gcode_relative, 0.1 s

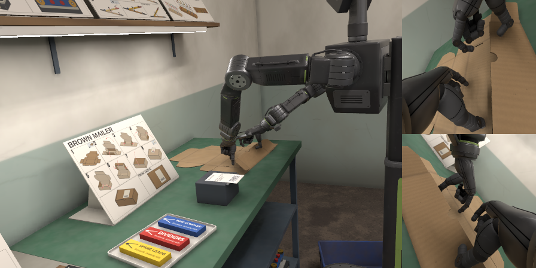R 508 -36 42, 24 10 -97, 82 51 26, 32, tips 13 8 91, 13 70 92, 5 37 62, -8 34 55, -18 33 50. L 548 60 13, 1 1 -100, -60 80 0, 45, tips 11 0 104, 13 -81 105, 5 -36 62, -8 -34 56, -18 -33 50. Base. Camera -210 1387 517, 55 -80 -24, -83 -54 -9

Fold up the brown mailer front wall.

T1 G91 G1 X-8.2 Y-0.3 Z5.4 A0.0 B0.0 C0.0 S26.5
T2 G91 G1 X0.7 Y0.0 Z-0.5 A0.0 B0.0 C0.0 S30.5
